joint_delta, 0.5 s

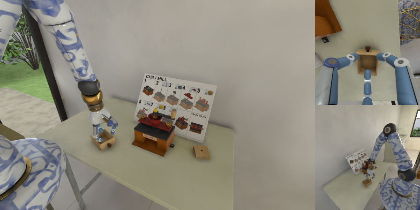R joints 19 27 21 136 -36 15 -104, 407 1 90, 12 1 -99, -74 67 -8, 50, tips 0 -33 147, 28 17 147, -28 17 147. Torso joints 585. Base. Camera 70 -467 530, 77 43 -47, 50 -86 3

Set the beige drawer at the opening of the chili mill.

R469614477419488543506488t500507500i495497500m506496500 B500500500
